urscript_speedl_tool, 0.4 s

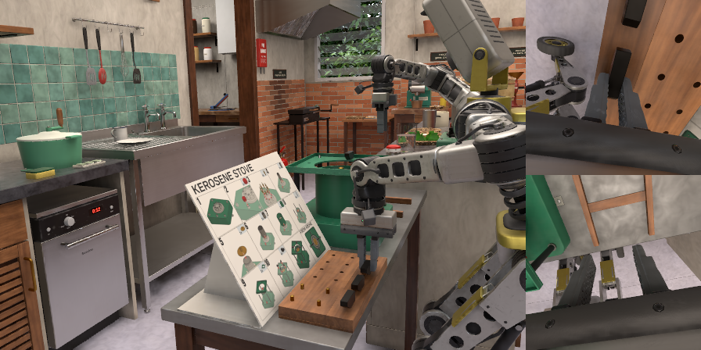R 394 166 1518, 0 100 0, 43 0 90, 45. L 217 400 937, 0 100 0, -90 0 44, 13. Base. Camera 1207, -1 20 98, 100 4 0

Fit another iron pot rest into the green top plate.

speedl(in_tool([0.000, 0.000, 0.000, 0.00, 0.00, 0.00]), a=5) # right
rq_move(152) # right
speedl(in_tool([-0.007, 0.011, -0.177, 0.00, 0.00, -0.44]), a=5) # left
rq_move(255) # left
set_base([0.000, 0.000, 0.000])
